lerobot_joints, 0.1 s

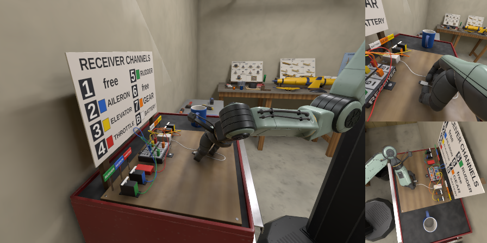R joints 2 27 73 -45 -103 129, 651 -193 -2, 34 -30 -89, -67 -74 -1, 7, tips 23 38 128, 24 75 130, 8 52 89, -13 49 80. Torso joints 769. Camera 888 269 345, -33 -86 -38, -93 37 -2
{"j1.pos": 2.2, "j2.pos": 27.3, "j3.pos": 73.3, "j4.pos": -45.3, "j5.pos": -103.4, "j6.pos": 129.0, "grip.pos": 6, "thumb_x.pos": 22.7, "thumb_y.pos": 37.8, "thumb_z.pos": 128.1, "index_x.pos": 23.9, "index_y.pos": 74.6, "index_z.pos": 130.3, "middle_x.pos": 8.0, "middle_y.pos": 52.1, "middle_z.pos": 89.4, "ring_x.pos": -13.3, "ring_y.pos": 48.7, "ring_z.pos": 79.9, "t1.pos": 769.1}

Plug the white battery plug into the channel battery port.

{"j1.pos": 2.2, "j2.pos": 27.3, "j3.pos": 73.0, "j4.pos": -45.3, "j5.pos": -103.3, "j6.pos": 129.1, "grip.pos": 1, "thumb_x.pos": 21.7, "thumb_y.pos": 42.8, "thumb_z.pos": 128.1, "index_x.pos": 23.9, "index_y.pos": 69.6, "index_z.pos": 130.3, "middle_x.pos": 8.0, "middle_y.pos": 52.0, "middle_z.pos": 89.9, "ring_x.pos": -13.3, "ring_y.pos": 48.7, "ring_z.pos": 80.0, "t1.pos": 768.9}
